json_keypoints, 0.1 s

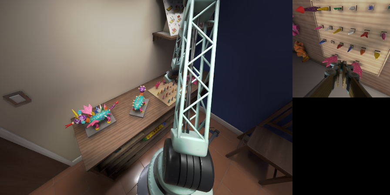R 625 -606 176, 51 -40 -76, 12 91 -40, 5. Camera 44 159 832, 56 -45 -70, -63 -78 0
{"arm": {"points": [563.3, -558.5, 267.1, 623.1, -617.5, 180.5, 626.0, -595.2, 170.8]}}

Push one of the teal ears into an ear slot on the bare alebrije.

{"arm": {"points": [553.3, -536.0, 267.1, 622.2, -591.4, 185.3, 622.1, -573.8, 175.8]}}
